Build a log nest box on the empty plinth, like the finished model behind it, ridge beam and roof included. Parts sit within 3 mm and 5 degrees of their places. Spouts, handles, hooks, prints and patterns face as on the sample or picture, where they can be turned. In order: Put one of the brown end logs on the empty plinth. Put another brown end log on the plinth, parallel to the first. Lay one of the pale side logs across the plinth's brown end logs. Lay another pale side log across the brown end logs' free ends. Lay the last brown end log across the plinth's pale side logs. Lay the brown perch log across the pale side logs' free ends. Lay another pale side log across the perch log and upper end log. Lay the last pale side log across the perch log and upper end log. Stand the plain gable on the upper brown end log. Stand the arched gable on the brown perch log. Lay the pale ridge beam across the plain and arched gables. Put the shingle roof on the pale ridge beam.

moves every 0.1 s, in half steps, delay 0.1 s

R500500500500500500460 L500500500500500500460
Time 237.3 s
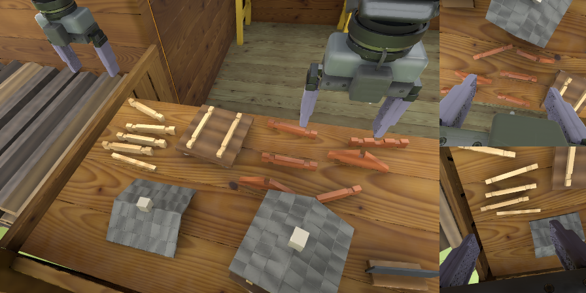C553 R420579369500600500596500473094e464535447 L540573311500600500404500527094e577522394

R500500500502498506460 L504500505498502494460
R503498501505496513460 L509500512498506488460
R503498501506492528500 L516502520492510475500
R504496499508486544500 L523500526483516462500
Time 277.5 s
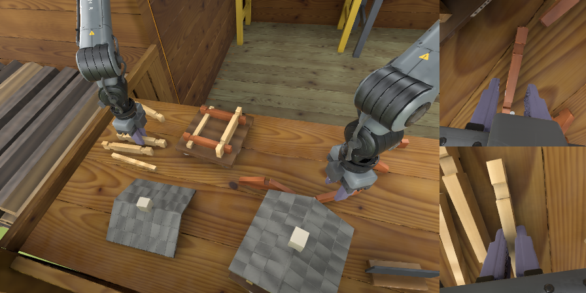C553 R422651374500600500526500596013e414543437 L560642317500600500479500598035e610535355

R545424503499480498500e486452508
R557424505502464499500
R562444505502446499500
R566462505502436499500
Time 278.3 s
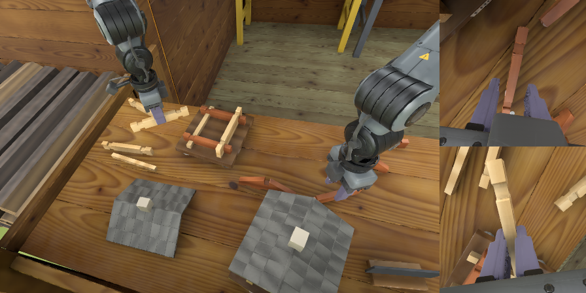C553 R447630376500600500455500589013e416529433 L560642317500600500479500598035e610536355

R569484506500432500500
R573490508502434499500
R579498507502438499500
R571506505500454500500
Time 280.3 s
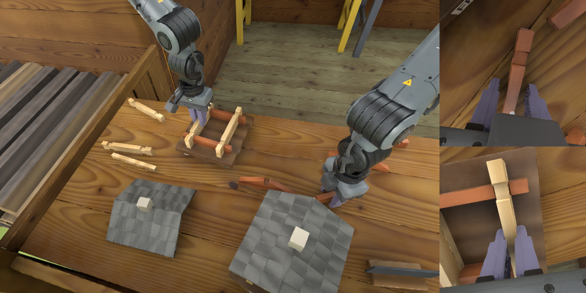C553 R472639378500600500408500540013e427532422 L560653317499600500478499598035e608542356

hold
R500500500500500500515 L500500500500500500464
hold
hold
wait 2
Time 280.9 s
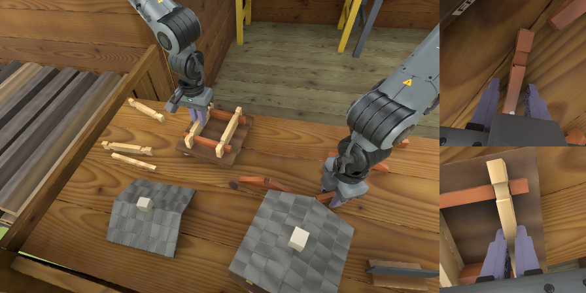C553 R472639378500600500408500540021e427532422 L560653317499600500478499598024e608542356

hold
hold
hold
R500492500 L500490500
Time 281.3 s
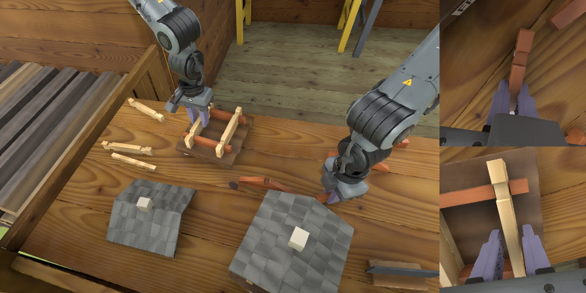C553 R472639378500600500408500540028e427532422 L560653317499600500478499598012e608542356

R500474500 L500470500
R497456499 L497442499
R492446498 L492412502e518446499
R467456493500510500500 L471402514500506500500
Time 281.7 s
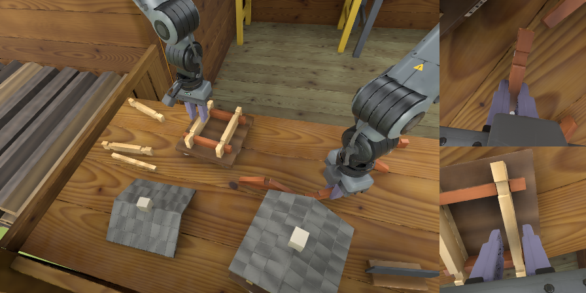C553 R472631378500600500408500540028e425527423 L559640317499600500478500598012e611535356

R431478486500526500500 L443416529502512499500
R409500484500542500500 L416446546502518499500
R410512485500558500500 L399472553499524498500
R417518486500566500500 L395486553499526498500e421492493
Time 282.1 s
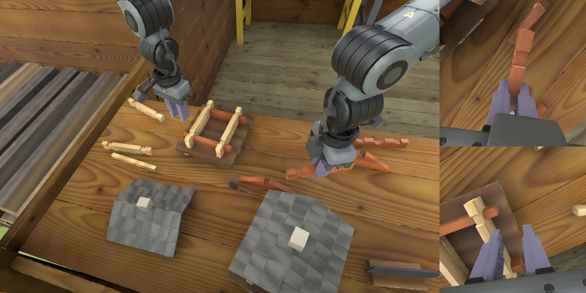C553 R454629374500600500425500566028e418528430 L542627326500600500492500600012e603529354

R419520485500566500500 L395492553500526500500e417490495
R418518483500566500500 L395492553501528502500
R418518483500566500500 L393490554501528502500
R419520485501566502500 L394492556500526500500
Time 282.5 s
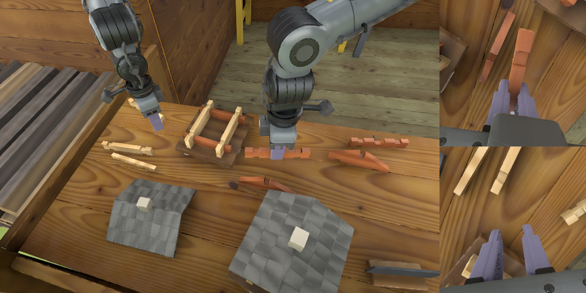C553 R436633371500600500467500594028e415532434 L518625338500600500513500599012e584528354

R419518485501566502500 L394492556500526500500
R418520483500562500500 L395492553500526500500e401494527
R415524482498554501500 L395490553500526500500
R429524486498536501500 L399494553500522500500
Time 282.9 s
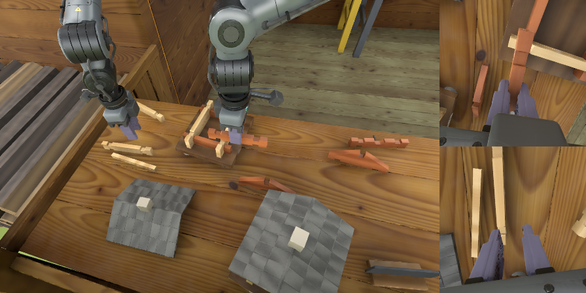C553 R417638367500600500514500599028e416538434 L494623350500600500533500595012e562527360

R454522491500516500500 L406502549498514501500
R477518496 L427512538498508501500
R492508498498500501500 L459522520
R499502498498500501500 L484522509
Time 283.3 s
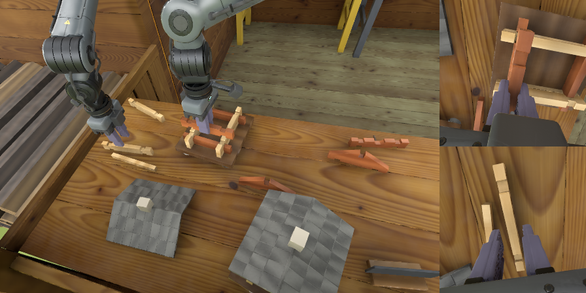C553 R410642366500600500522500598028e417540432 L478626359500600500539500592012e546530369

R502500499
hold
hold
L500500500
L499510498
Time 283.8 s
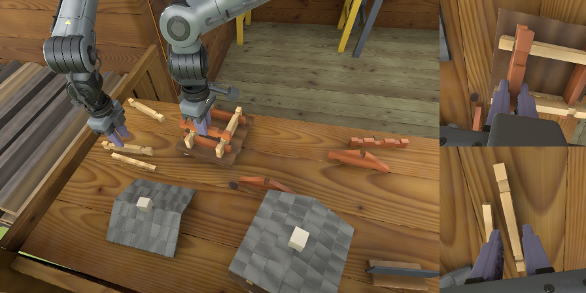C553 R411642366500600500522500598028e417540432 L478627359500600500539500592012e546531369

L497524499502502499500
L498532501
L498530501
L500526500
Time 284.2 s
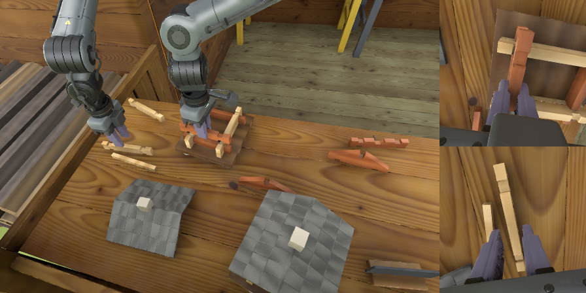C553 R410642366500600500522500598028e417540432 L478632359500600500540499592012e544535370

L499520498
L499512498
L500506500
hold
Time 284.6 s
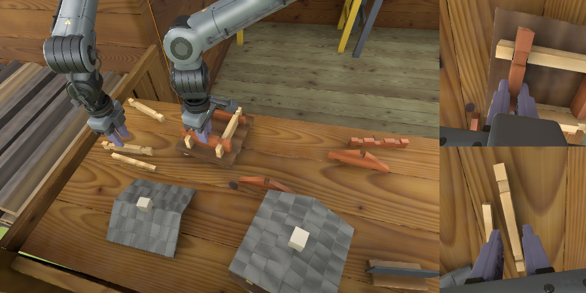C553 R411642366500600500522500598028e417540432 L477636359500600500540499592012e544537371

hold
L500502500500500500523
hold
hold
hold
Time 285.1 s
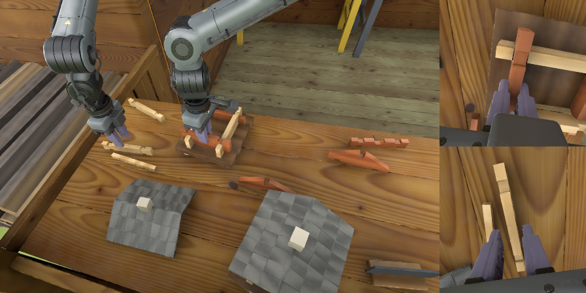C553 R411642366500600500522500598028e417540432 L477636358500600501540500592019e544537371

hold
hold
L502490499
L503472501
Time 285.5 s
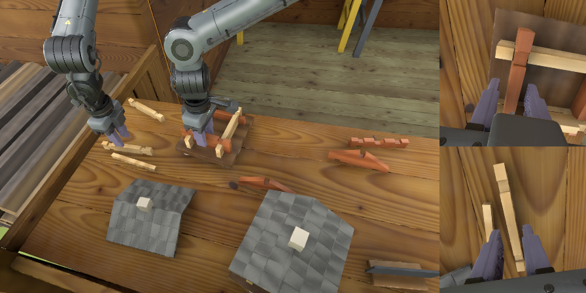C553 R411642366500600500522500598028e417540432 L478635359500600501540500592035e544537371

L509456500e516464487
Re501490497 L520444498
L545450498
L585474497500498500500
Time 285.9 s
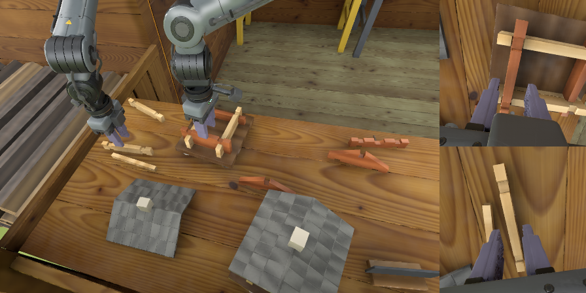C553 R410641366500600500522500598028e417539432 L483624359500600500540500592035e551529366

L615498498500496500500
L627510499500494500500
R500500500 L627516499502492499500
L625518500502490499500e616500478
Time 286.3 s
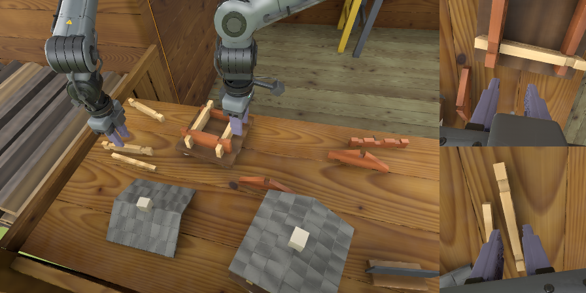C553 R411642366500600500522500598028e417539432 L510626358499600500536500593035e577528355

L625518500500490500500e614496488
L627518499500490500500
L627518499502488499500
L625518500502490499500
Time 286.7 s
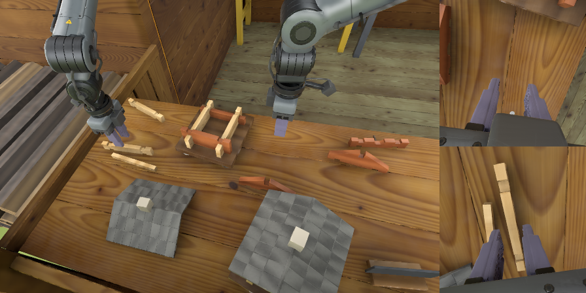C553 R411642366500600500522500598028e417539432 L538630358499600500527500596035e604529354

L625518500499490498500e615502524
L626518497499490498500e614500533
L626518497500490500500e616500546
L625518500500490500500
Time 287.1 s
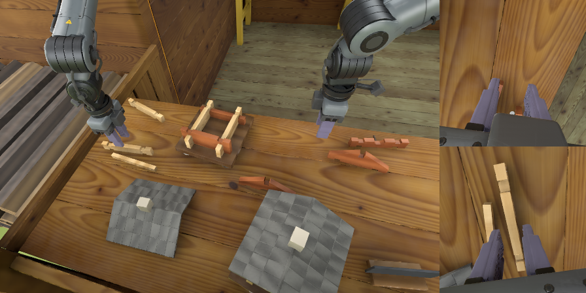C553 R411642366500600500522500598028e417539432 L566634357499600500520500598035e631529362

L627516499500490500500
L625516500502490499500
L624518498501492497500
L617520498499494498500
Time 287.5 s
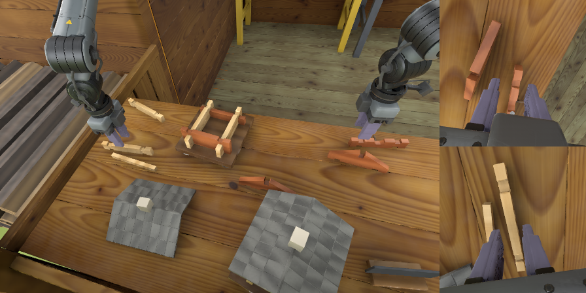C553 R411642366500600500522500598028e417539432 L594637357500600500513500599035e654531379

L598522499500496500500
L566520500
L536514499
L512508498
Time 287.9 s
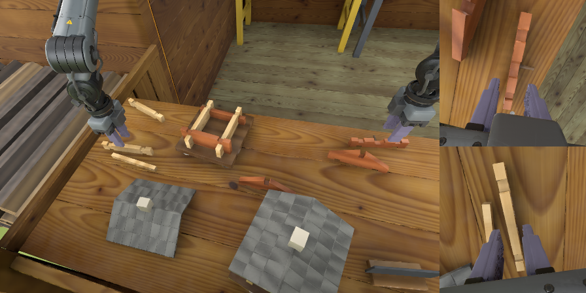C553 R411642366500600500522500598028e417539432 L610641357500600500511500599035e664533390

L502502499
hold
hold
L498512501
L498526501
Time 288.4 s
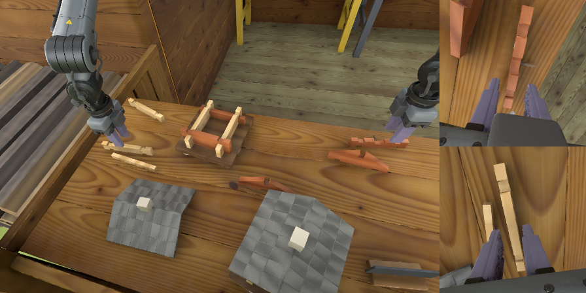C553 R411642366500600500522500598028e417539432 L610642357500600500511500599035e663533389

L500536500
L500540500499498498500
L498536501
L498526501
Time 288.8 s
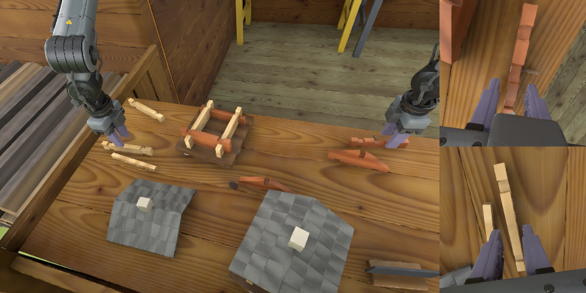C553 R411642366500600500522500598028e417539432 L610650357501600500510500599035e660535385

L500514500
hold
hold
L500500500500500500464
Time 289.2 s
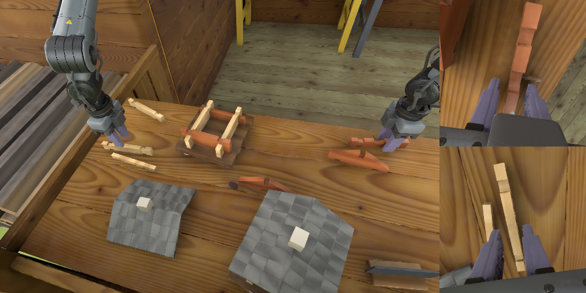C553 R411642366500600500522500598028e417539432 L610653357501600500510500599035e660536385

hold
hold
hold
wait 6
L498496501
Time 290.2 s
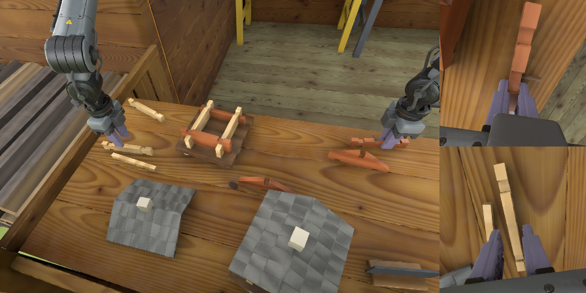C553 R411642366500600500522500598028e417539432 L610653357501600500510500599013e660536385

L492482502
L480468504
L445460512500502500500
L410458519
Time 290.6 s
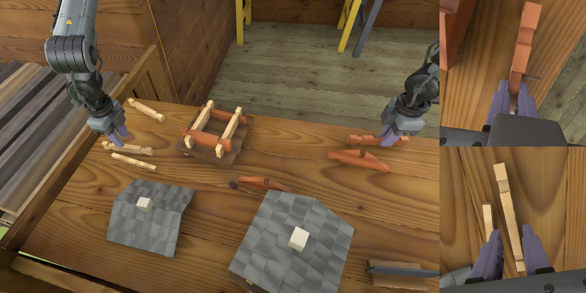C553 R411642366500600500522500598028e417539432 L606648358501600500510500599013e659535384

L393462524501506502500
L388468525501508502500
L389470526500510500500e412494430
L387470527500510500500e404492432
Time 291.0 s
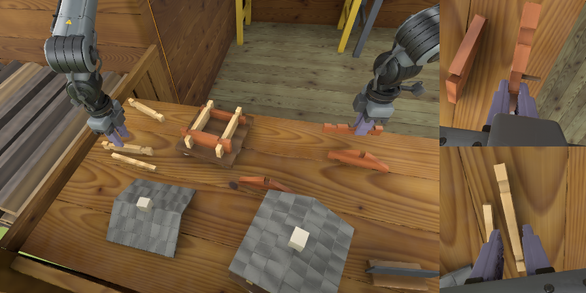C553 R411642366500600500522500598028e417539432 L583640364500600500515500599013e644534370

L386470526501510502500e397490440
L386470526501512502500
L386470526500512500500
L387470527502510499500
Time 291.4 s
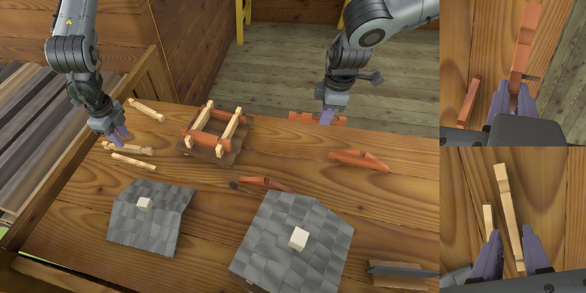C553 R411642366500600500522500598028e417539432 L557633369500600499524501597013e619532357

L387470527500510500500
Re500498500 L387470527501512502500e379470484
L387470527501512502500e375456496
L387468523500510500500e382470505
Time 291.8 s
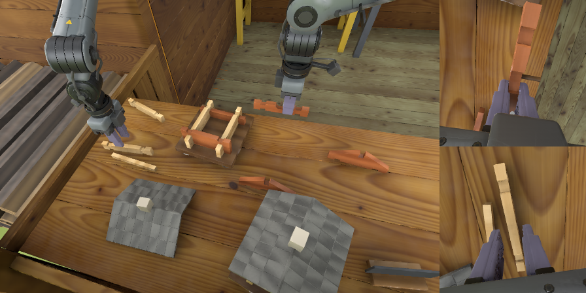C553 R411642366500600500522500598028e417539432 L532626376500600500532500595013e592527354

L388472525500510500500e392484511
L390480528501510502500e393478522
L393500524e392478532
L409522520500504500500e407502530
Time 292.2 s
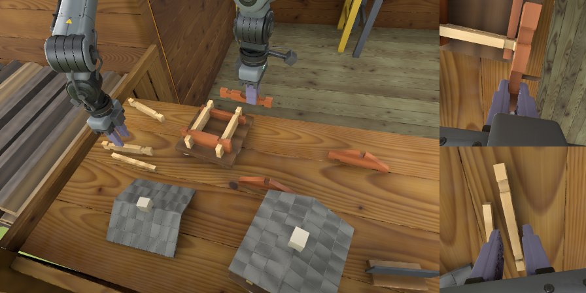C553 R411642366500600500522500598028e417540432 L507621381500600500539500592013e567523359

Re501500497 L438526516
L465526508
L489518501
hold
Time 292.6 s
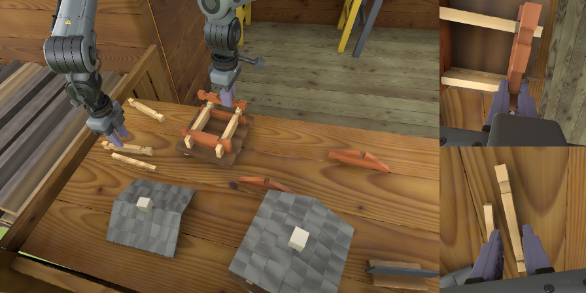C553 R411642366500600500522500598028e417540432 L495627384500600500540500592013e557526362

hold
hold
R500512500 L500514500
R500526500 L500530500
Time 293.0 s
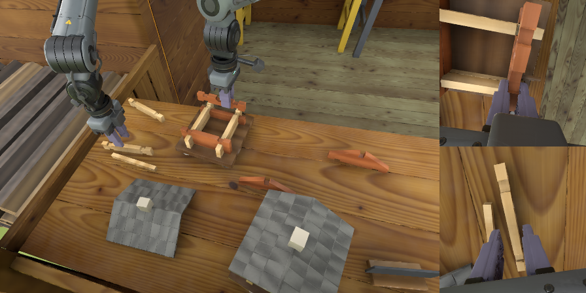C553 R410642366500600500522500598028e418540432 L495627384500600500540500592013e557527362

R500538500 L500532500
R499542498 L500526500498500501500
R500536500 L500522500
R500526500 L500518500
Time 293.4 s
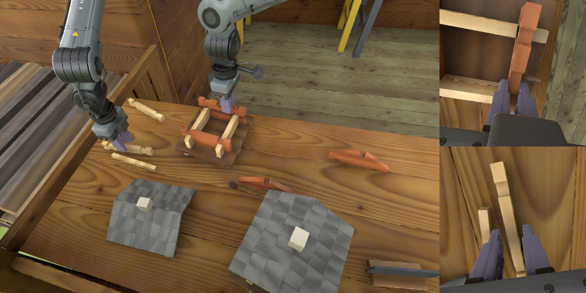C553 R411650366500600500522500598028e421545430 L495634384500600500540500592013e556531363

R498514501
hold
hold
hold
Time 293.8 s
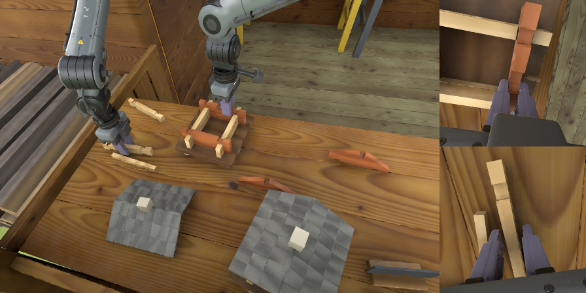C553 R410653366500600500522500598028e421547429 L495636384499600500540501592013e556532363

R500500500500500500472 L500500500500500500523
hold
hold
hold
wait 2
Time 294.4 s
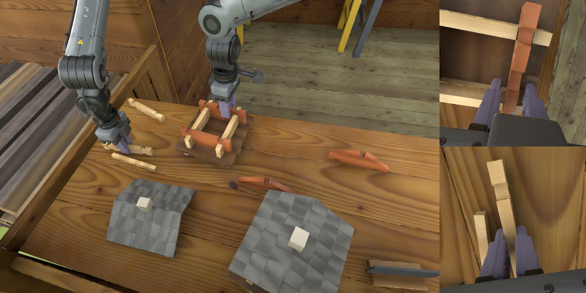C553 R410653366500600500522500598013e421547429 L495636384499600500540501592036e556532363

R504490498 L500490500
R511474499 L502472499e503476496
R521448500 L507456496
R530424500502498499500 L514446492
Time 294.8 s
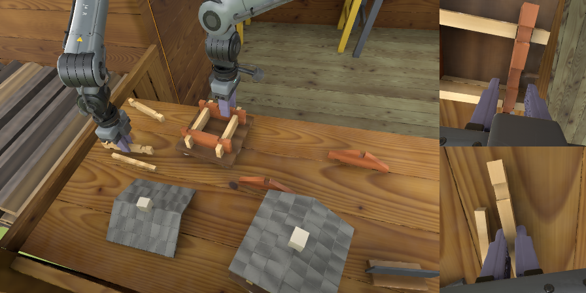C553 R412649366500600500522500598013e419542431 L495631384499600500540501592036e558527362

R541410500502488499500 L539454483
R556406502502476499500 L574472464
R570416503502464499500 L600494454e594482472
R583434502500454500500 L610508451
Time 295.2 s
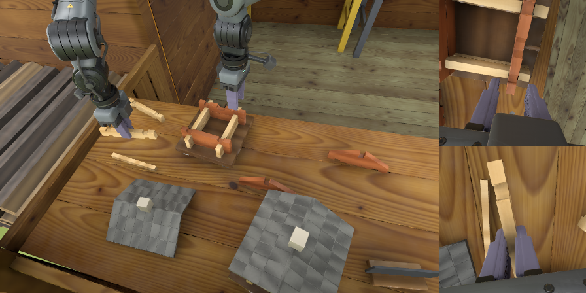C553 R422629366500600500509500600013e415531433 L507623378499600499540501592036e573522357

R594452501500446500500e515444485 L610514451502498499500
R604466503502442499500e528450471 L610516451e609500491
R609476504502440499500e531470469 L612516450e608494498
R612484500502438499500 L610514447
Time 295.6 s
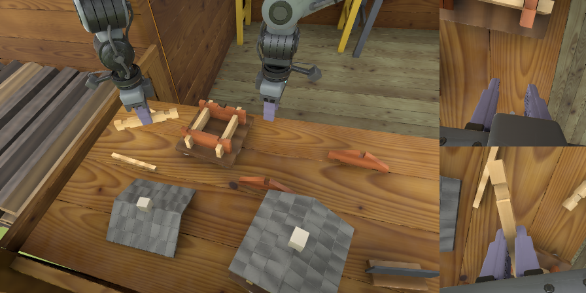C553 R444619366500600500467500594013e420521429 L532626367500600500539500592036e598521354

R611492503502438499500 L611518449
R613490502500440500500 L612516450
R610494501500442500500 L610516451
R608498502500444500500 L609514449e602516536
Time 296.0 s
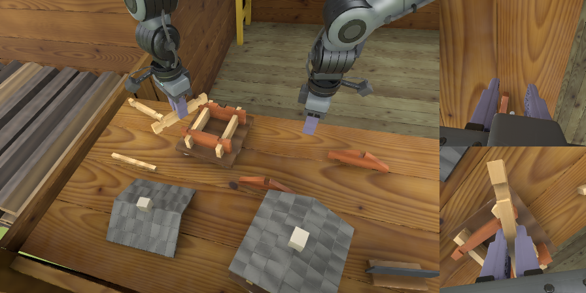C553 R469617367499600500427499569013e430519420 L557630356500600500539500592036e623523359

R604508502499454498500 L606516451e590524540
R592522502499466498500e558508464 L601520456e582526542
R570530503502478499500 L581518465e562522534
R543528499500490500500 L555518475
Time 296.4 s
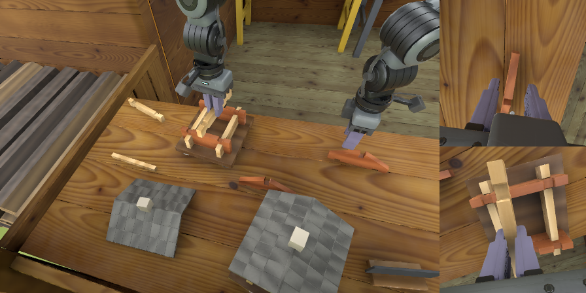C553 R491620368500600500409500542013e443520412 L580634346500600501539500592036e641528368

R518522499 L526514486
R504510500 L507506496
L499502498499498498500
R500498500
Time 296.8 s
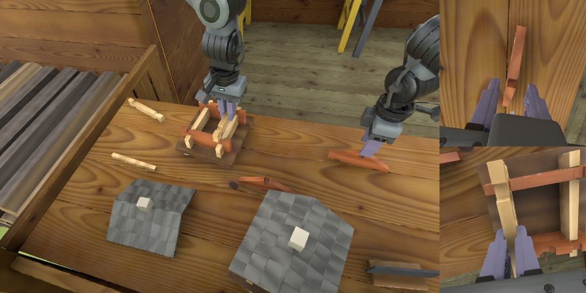C553 R495624367500600500408500540013e445522410 L585636343500600500539500592036e643529369

hold
R500508500
R501524502
R501532502
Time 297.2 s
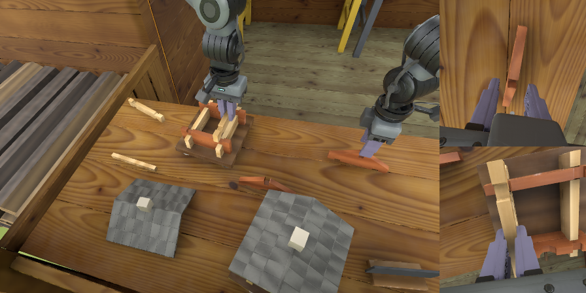C553 R495625367500600500408500540013e445524410 L585636343500600500539500592036e642529369

R501530502499500498500
R500524500
R497520499
R500514500
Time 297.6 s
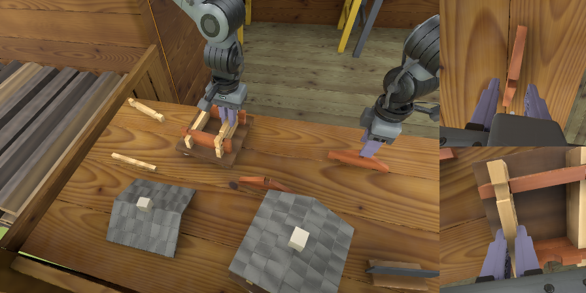C553 R495631368500600500408500540013e445528410 L585636343500600500539500592036e642529369

hold
hold
R500500500500500500523
hold
hold
